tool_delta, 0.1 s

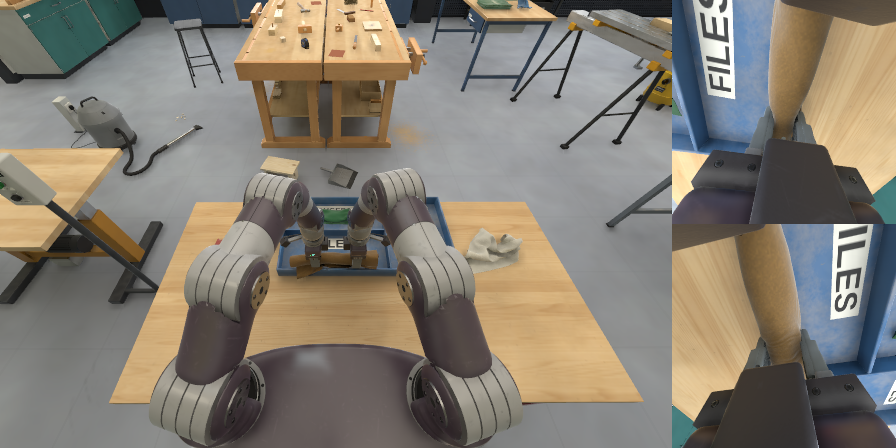R 69 806 472, 0 100 0, -1 0 100, 43. L -71 804 467, 0 100 -1, 1 -1 -100, 29. Base. Head 0 52. Camera 1689, 0 79 61, 100 0 0

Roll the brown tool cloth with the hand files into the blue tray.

R500528515499500500491 L501473515501500500498
